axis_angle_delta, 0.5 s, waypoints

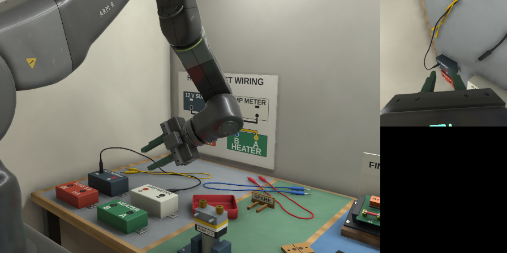R 566 239 91, -30 80 -52, -9 -57 -82, 38. Base. Camera -28 -394 347, 75 63 -20, 64 -77 0

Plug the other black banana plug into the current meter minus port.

position: 2.0 -2.5 -1.8; rotation: -0.66 0.74 -0.12 33.3
base: 0.0 0.0 0.0
